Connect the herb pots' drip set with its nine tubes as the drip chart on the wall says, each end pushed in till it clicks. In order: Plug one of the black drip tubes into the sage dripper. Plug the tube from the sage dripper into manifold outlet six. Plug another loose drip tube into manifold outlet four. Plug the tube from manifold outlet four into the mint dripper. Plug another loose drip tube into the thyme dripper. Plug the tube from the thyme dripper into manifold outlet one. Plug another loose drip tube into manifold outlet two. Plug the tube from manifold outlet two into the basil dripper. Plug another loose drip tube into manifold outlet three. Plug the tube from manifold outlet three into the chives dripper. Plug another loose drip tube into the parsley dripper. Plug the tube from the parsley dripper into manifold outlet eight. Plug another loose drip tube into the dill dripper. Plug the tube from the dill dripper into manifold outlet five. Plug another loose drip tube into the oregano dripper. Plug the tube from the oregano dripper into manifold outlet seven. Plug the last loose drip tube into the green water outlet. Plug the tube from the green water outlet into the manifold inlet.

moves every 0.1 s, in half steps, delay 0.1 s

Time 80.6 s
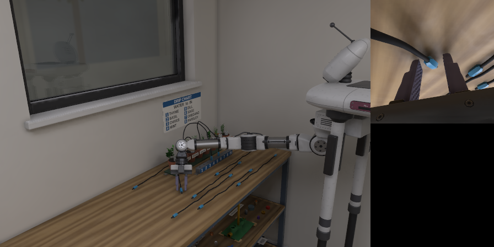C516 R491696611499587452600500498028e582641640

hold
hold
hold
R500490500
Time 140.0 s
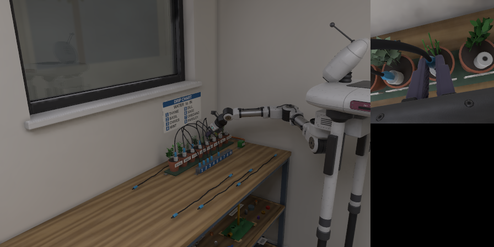C516 R532664736447573542562500579011e651615690

hold
R500502500
R500510500499500503500
R502518499
R503524501
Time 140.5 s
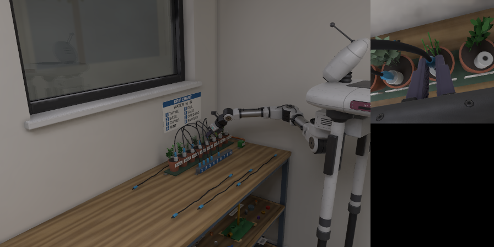C516 R532665736446573542562501579011e651616690

R500522500
R500522500
R500524500
R498528501
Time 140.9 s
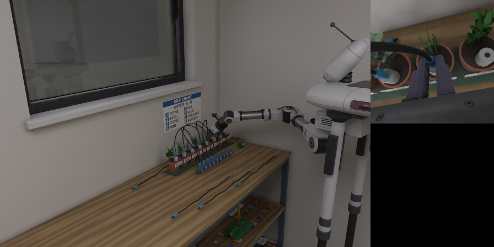C516 R532669736445572542561501579011e652618691

R498530501
R498536501
R498540501498502497500
R498540501
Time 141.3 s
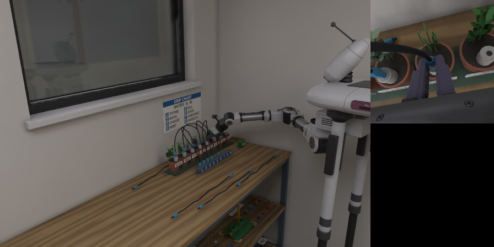C516 R532670736444571543562501579011e653620691

R498542501
R499546503
R498550501
R498552501
